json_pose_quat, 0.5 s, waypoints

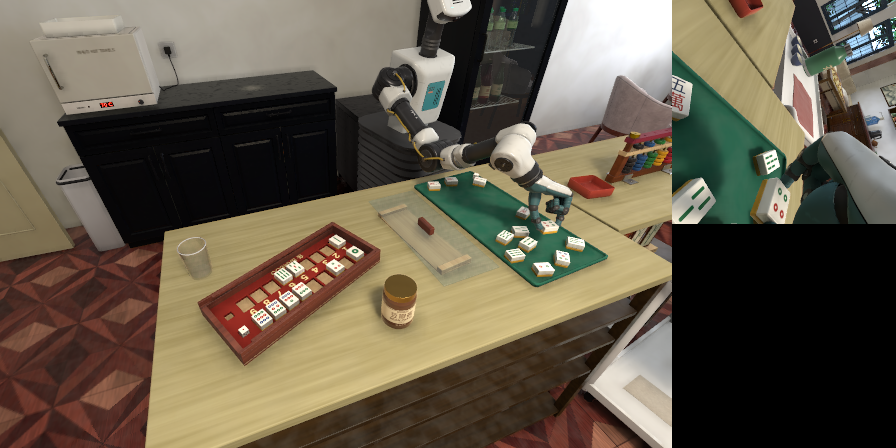R 739 -165 79, 41 -8 -91, 37 92 9, 20, tips 15 22 124, 15 71 125, 7 44 64, -10 41 57, -22 41 52. Base. Camera 1071 -984 611, -70 39 -60, 50 86 -3
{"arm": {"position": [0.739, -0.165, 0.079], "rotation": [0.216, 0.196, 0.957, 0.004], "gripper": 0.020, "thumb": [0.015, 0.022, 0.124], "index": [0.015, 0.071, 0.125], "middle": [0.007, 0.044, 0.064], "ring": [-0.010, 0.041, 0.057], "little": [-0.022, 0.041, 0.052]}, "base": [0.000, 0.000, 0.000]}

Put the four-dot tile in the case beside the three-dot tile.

{"arm": {"position": [0.698, -0.284, 0.084], "rotation": [0.214, 0.197, 0.957, 0.005], "gripper": 0.006, "thumb": [0.016, 0.036, 0.121], "index": [0.017, 0.057, 0.123], "middle": [0.007, 0.045, 0.063], "ring": [-0.010, 0.043, 0.056], "little": [-0.021, 0.042, 0.051]}}
